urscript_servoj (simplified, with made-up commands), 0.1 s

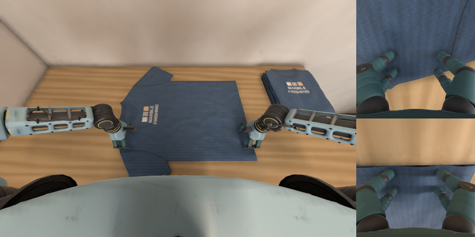R joints 85 77 -126 117 -113 55 48, 336 -334 16, 0 0 -100, -100 0 0, 72, tips 19 -44 131, 19 44 131, -19 44 131, -19 -44 131. L joints 82 65 -123 121 63 -58 65, 335 258 15, 0 0 -100, -100 0 0, 72, tips 19 44 131, 19 -44 131, -19 -44 131, -19 44 131. Torso joints 754. Base. Head 0 62. Camera 116 0 635, 47 0 -88, 0 -100 0
right: servoj([1.4873, 1.3456, -2.1994, 2.0496, -1.9675, 0.9609, 0.8403])
right: rq_move(91)
right: set_thumb([0.019, -0.044, 0.131])
right: set_index([0.019, 0.044, 0.131])
right: set_middle([-0.019, 0.044, 0.131])
right: set_ring([-0.019, -0.044, 0.131])
left: servoj([1.4248, 1.1353, -2.1452, 2.1084, 1.1024, -1.0160, 1.1278])
left: rq_move(91)
left: set_thumb([0.019, 0.044, 0.131])
left: set_index([0.019, -0.044, 0.131])
left: set_middle([-0.019, -0.044, 0.131])
left: set_ring([-0.019, 0.044, 0.131])
set_torso([0.754])
set_base([0.000, 0.000, 0.0000])
set_head([-0.0003, 1.0814])

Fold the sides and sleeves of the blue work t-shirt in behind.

right: servoj([1.4832, 1.3417, -2.2014, 2.0446, -1.9701, 0.9531, 0.8414])
right: rq_move(93)
right: set_thumb([0.019, -0.044, 0.132])
right: set_index([0.019, 0.043, 0.132])
right: set_middle([-0.019, 0.043, 0.132])
left: servoj([1.4209, 1.1292, -2.1455, 2.1002, 1.1067, -1.0134, 1.1259])
left: set_thumb([0.019, 0.045, 0.131])
left: set_index([0.019, -0.044, 0.130])
left: set_middle([-0.019, -0.044, 0.130])
left: set_ring([-0.019, 0.044, 0.130])
set_base([0.000, 0.000, -0.0002])
set_head([-0.0022, 1.0795])
